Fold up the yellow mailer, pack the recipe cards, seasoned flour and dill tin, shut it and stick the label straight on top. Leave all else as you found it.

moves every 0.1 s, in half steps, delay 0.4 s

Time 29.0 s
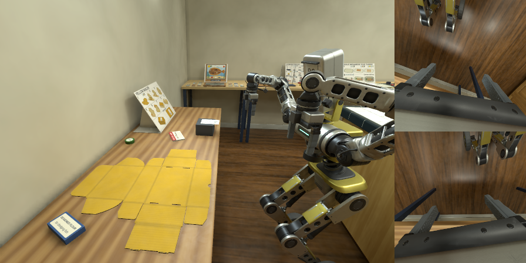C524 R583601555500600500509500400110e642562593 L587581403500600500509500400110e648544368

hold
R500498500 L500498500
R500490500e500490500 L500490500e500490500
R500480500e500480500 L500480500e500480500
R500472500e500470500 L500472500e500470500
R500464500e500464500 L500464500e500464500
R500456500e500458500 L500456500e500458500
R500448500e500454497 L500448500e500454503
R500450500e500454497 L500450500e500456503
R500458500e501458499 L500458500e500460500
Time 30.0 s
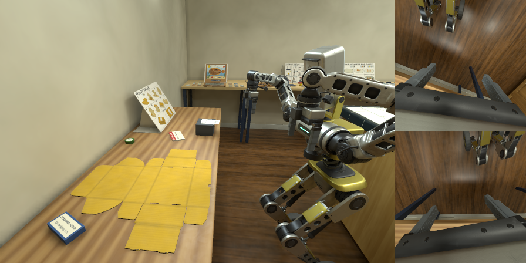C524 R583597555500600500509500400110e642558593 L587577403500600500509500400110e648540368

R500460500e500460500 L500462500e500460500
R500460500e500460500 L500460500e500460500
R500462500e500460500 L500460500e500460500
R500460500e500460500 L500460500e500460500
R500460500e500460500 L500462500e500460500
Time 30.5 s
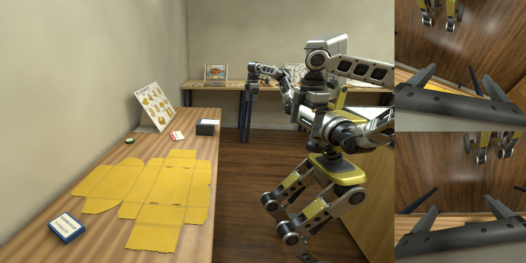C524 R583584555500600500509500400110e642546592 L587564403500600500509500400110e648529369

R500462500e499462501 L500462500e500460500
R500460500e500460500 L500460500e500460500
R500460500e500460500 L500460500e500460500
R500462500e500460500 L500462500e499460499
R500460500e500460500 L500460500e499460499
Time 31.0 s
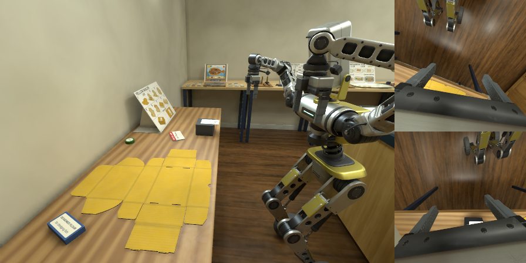C524 R583572555500600500509500400110e642533592 L587553403500600500509500400110e648515369

R500458500e500458500 L500458500e500458500
R500458500e500458500 L500458500e500458500
R500460500e500458500 L500458500e500458500
R500458500e500458500 L500458500e500458500
R500456500e500458500 L500458500e500458500
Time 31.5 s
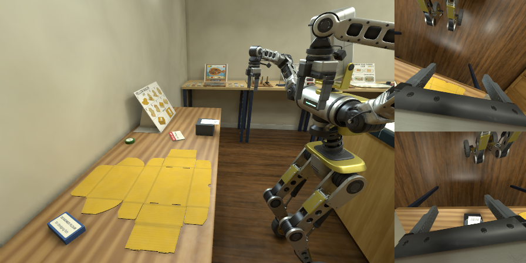C524 R583562555500600500509500400110e642524592 L587543403500600500509500400110e648507368

R500458500e500458500 L500458500e500458500
R500460500e500460500 L500460500e500458500
R500460500e500460500 L500460500e500460500
R500462500e500462500 L500462500e500460500
R500468500e500464503 L500468500e500462497
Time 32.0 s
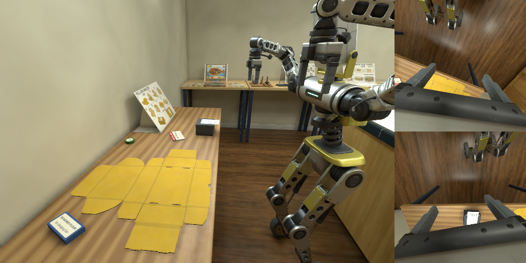C524 R583550555500600500509500400110e642513592 L587531403500600500509500400110e648495369

R500476500e499470504 L500476500e501468496
R500486500e500482503 L500486500e500480497
hold
hold
hold
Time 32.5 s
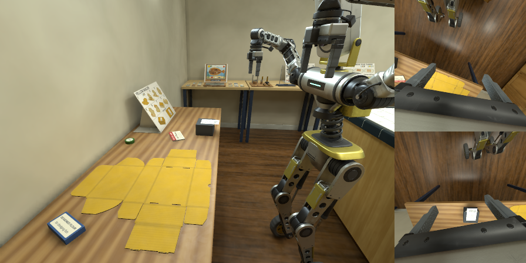C524 R583539555500600500509500400110e642501593 L587520403500600500509500400110e648483368

hold
L500498497
L498498493502498504500
L497498489502494507500
L497498486502492507500e517502496
L496496483502492510500e522504496
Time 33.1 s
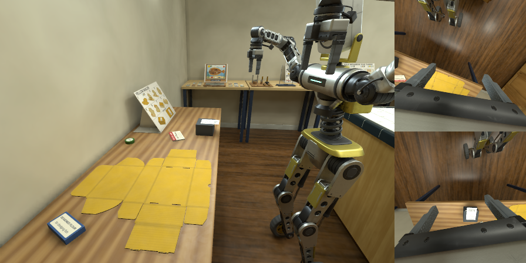C524 R583538555500600500509500400110e642500593 L587519403500600500509500400110e648482368

L496496480503492511500e527508492
L496496475505490513500e529512489
L494496471506488517500e532514489
L494496468505488518500e535518486
L494496468507488520500e535522486
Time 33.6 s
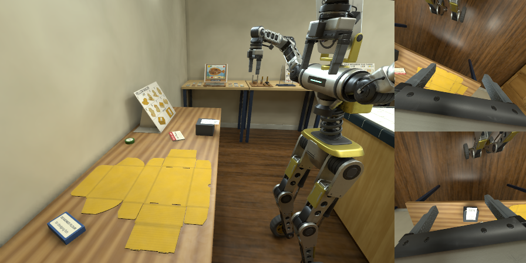C524 R583538555500600500509500400110e642500593 L586518399493600502514503401110e651483367

L493498464508486521500e536526484
L491498462509486522500e537530483
L491498462509486522500e536532481
L491500462511486524500e536536481
L488500462512486525500e535542480
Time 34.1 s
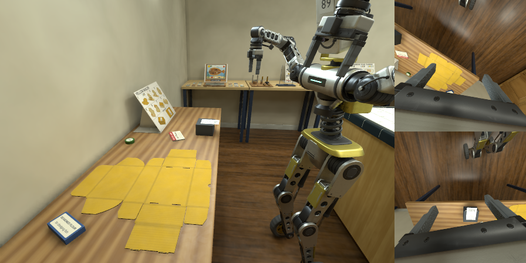C524 R583538555500600500509500400110e642500593 L584518391476597506524512404110e660488363

L487502464512488525500e532546480
L484502467512490525500e528548482
L482502472513492528500e523552481
L478502477514492529500e519556479
L475502483515494528500
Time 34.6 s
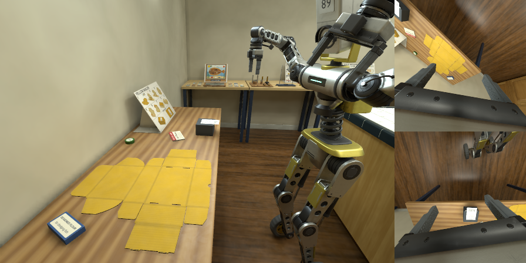C524 R583538555500600500509500400110e642500593 L581518381454588512532529410110e670497358

L473502488514498526500
L467498497513500528500e496556480
L465496506513502528500e489558479
L462492514513504528500e482552481
L461488524511506529500e475550483
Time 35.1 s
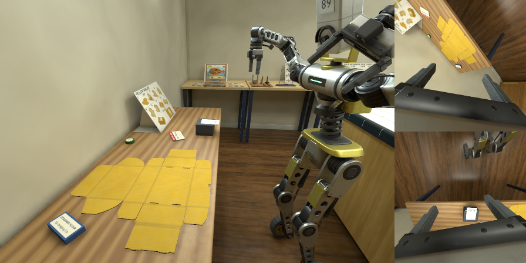C524 R583538555500600500509500400110e642500593 L575518374431569521526550418110e675515351

L460482534510508531500e471546484
L462476544508512529500e467538486
L464472551507514528500e460528488
L467468559504514528500e457524488
L473460565501514531500e457516491
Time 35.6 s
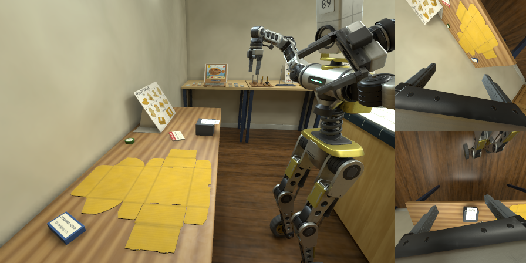C524 R583538555500600500509500400110e642500593 L565515379416545531506564423110e670529346

L478452556492514536500e463508493
L483440539475508545500e470502494
L490428526461502554500e474498495
L498422526456500557500
L506422529456498557500
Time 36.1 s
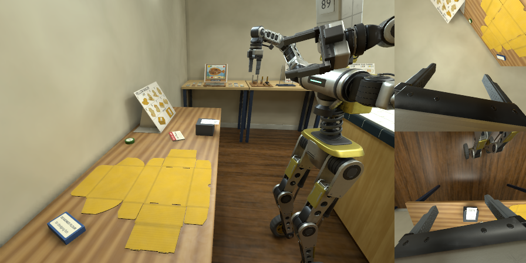C524 R583538555500600500509500400110e642500593 L557507393412523542481564426110e661534344

L511424535456498554500e477492501
L500450541462500536500e465486503
L461524543480502487500e441476505
L431598540496500439500e444444511
L435634535501498416500e445436515
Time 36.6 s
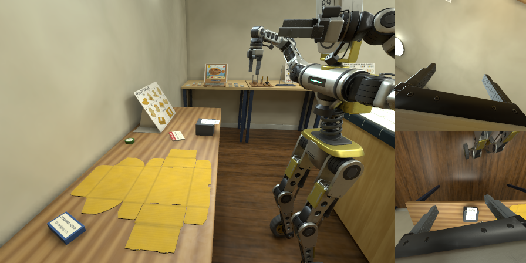C524 R583538555500600500509500400110e642500593 L556485403410490542457511410110e651533343

L453654530499494404500e441436520
L480642528493492413500e443444524
L502622518488490424500e451454523
L517604511486490430500e453456528
L527588506483490436500e455460529
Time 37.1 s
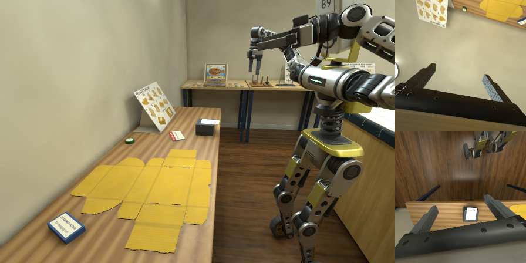C524 R583538555500600500509500400110e642500593 L545504412414529542462519409110e640525345

L534574501482490443500e464462527
L538560497482490448500e469464528
L539546493482490451500e472468528
L538536491483490457500e473472527
L536526490481490464500e477474525
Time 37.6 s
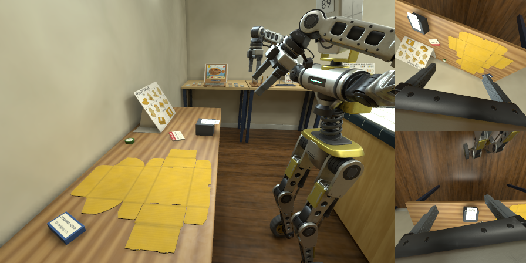C524 R583538555500600500509500400110e642500593 L549535416453584526489524403110e624510353

L532518489485492470500e483478522
L528512490486494474500e485482519
L522508493489496479500e487484518
L518504495491496483500
L513502495494496489500
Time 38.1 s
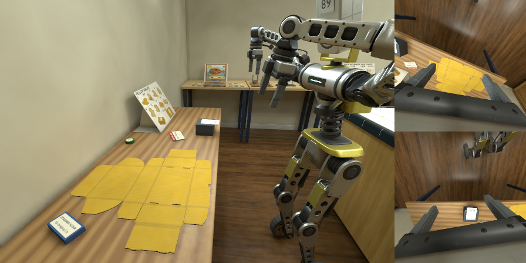C524 R583538555500600500509500400110e642500593 L558544414483598509504510401110e619504359

L507502498495498493500
L503502500
hold
hold
hold
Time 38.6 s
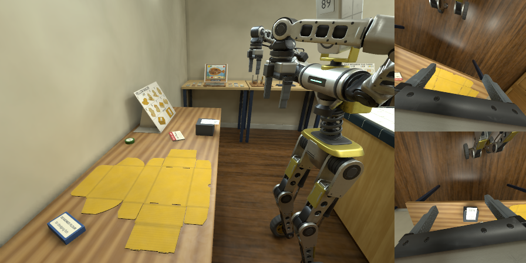C524 R583538555500600500509500400110e642500593 L563545412500600500509500400110e616500363

hold
R499502504497502500500
R497502506494504503500
R498504509492506503500
R498506509490508502500e510520509
R496506510489510503500e510522509
R495508512487510505500e509530514
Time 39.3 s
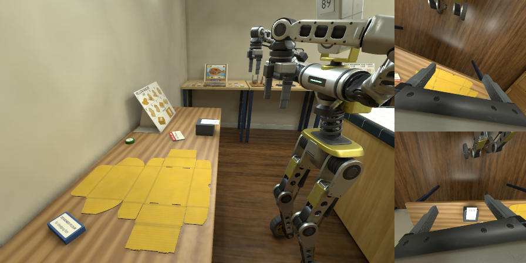C524 R583538556500600499508499400110e642501593 L563545412500600500509500400110e616500363

R493512510486510503500
R491514510483510504500
R488514508482510502500
R485516502480508504500e494550516
R481518497479508502500e488556516
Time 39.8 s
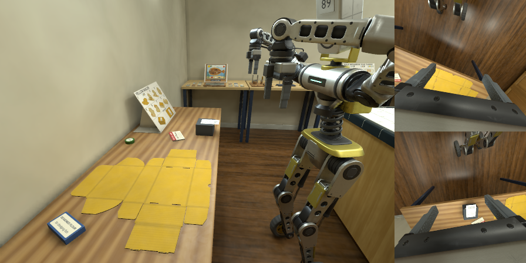C524 R582540558495599488500488401110e644507597 L563545412500600500508500400110e616500363

R480520492480506501500e479558514
R475520486480504501500e472554510
R471518479482502502500e466550507
R469516472483498501500e458544505
R469514463486496498500e449538499
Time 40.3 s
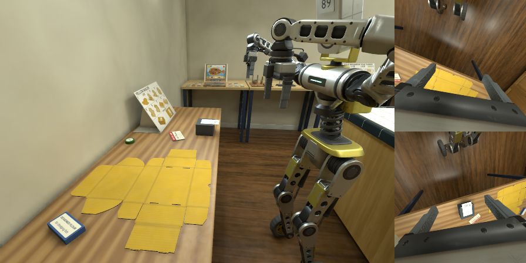C524 R577545559491595469492468406110e642523602 L563546412500600500509500400110e616500363

R468512455487494496500e443532494
R468510446490490496500e439524490 Le500500500
R470508440493486496500e433516485
R473504435497484494500e430502482 Le499500501
R477506433501484493500e432492476
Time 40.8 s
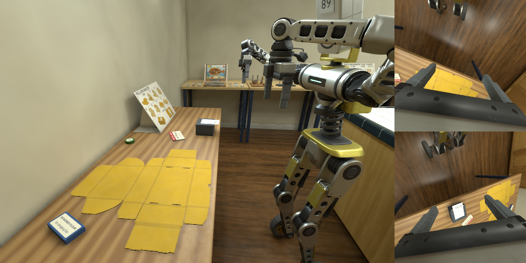C524 R569549552492589456493455411110e633533602 L563545412500600500509500400110e616500363

R480500436506484497500e437482474 Le501498501
R483500441510486498500e439474472
R485496445513488498500e448462471
R487496452517490499500e450456468
R488494459518492501500e459452468
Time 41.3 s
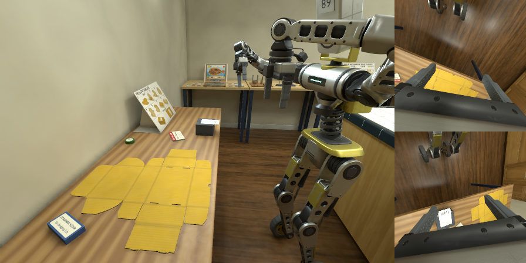C524 R562551535503588453502453412110e615536598 L563545412500600500509500400110e616500363

R490494466520494502500e467448467
R490494475521496503500e475448469
R491494481523498505500e480446468
R491492489523500505500e487446469
R491492495520502505500e493450472
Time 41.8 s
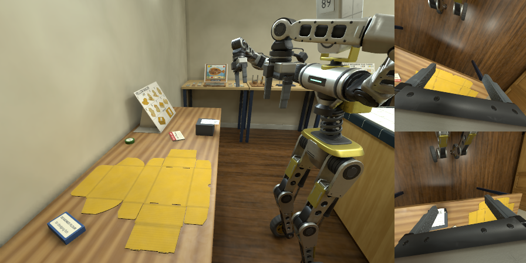C524 R558550521508595469511468406110e599523588 L563546412500600500509500400110e616500363

R491490498520504505500e498454476
R492490500517504505500e499458477
R493492502514504505500e503464481
R494492503512504505500e505472486
R496494504510502504500e504478487
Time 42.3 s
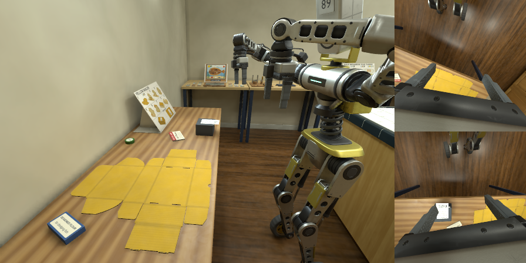C524 R556548518505599487512486402110e596511582 L563545412500600500509500400110e616500363

R496494504507502501500
R497496503504502501500
hold
hold
hold
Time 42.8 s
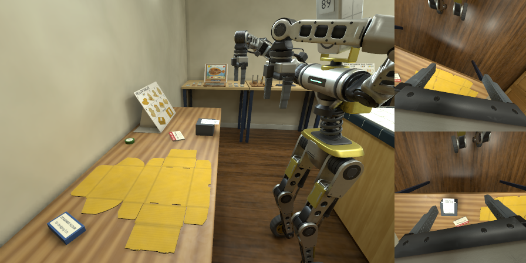C524 R554545519501600499509499400110e596502576 L563545412500600500509500400110e616500363

B501500505
B504500515
B507500527
R498502496 L500502497 B510500537
L500500497 B513501547
L500500497 B515501556
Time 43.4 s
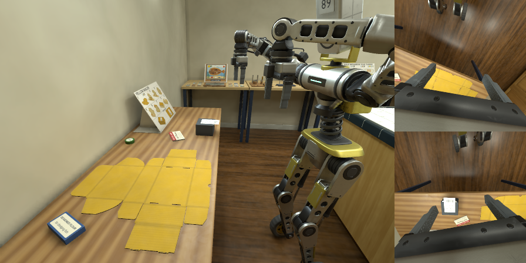C524 R553545517500600500510500401110e594502575 L564545410500600500510500401110e617500363

B517501564
B519501570
R499498499 B520501575
R500500497500498500500 L501500499 B520501578
R501500499 B520502579
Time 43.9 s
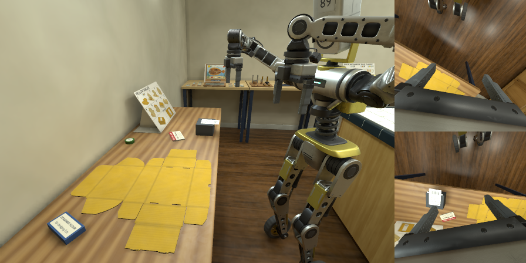C524 R539546495500600500529500404110e569502560 L570545392500600500529500404110e632500355

B520502577
B520502575
B519501571
B517501565
B515501558
